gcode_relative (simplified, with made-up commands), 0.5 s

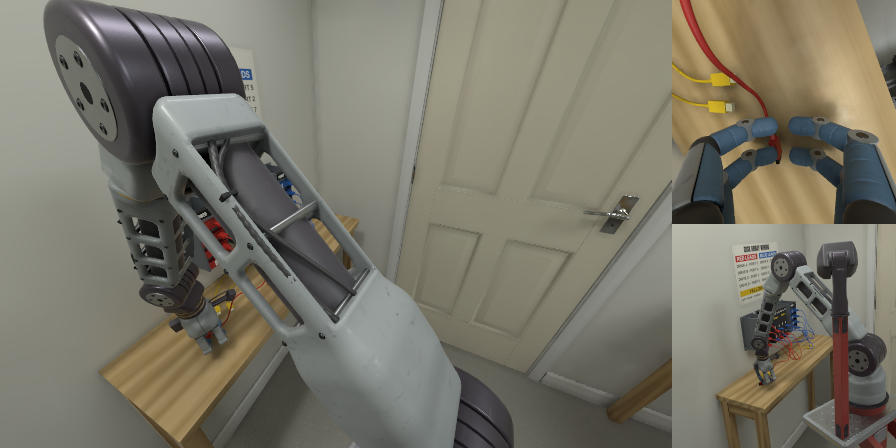R 786 122 837, 18 -13 -97, -98 2 -19, 10, tips 18 -13 130, 18 13 130, -18 13 130, -18 -15 133. Base. Camera 276 132 1414, 65 -56 -51, -65 -76 0

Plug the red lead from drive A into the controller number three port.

G91 G1 X2.6 Y0.8 Z-4.1 A-0.6 B-0.2 C0.9 S9.7
M100 (ring) 0.0 1.3 -1.1
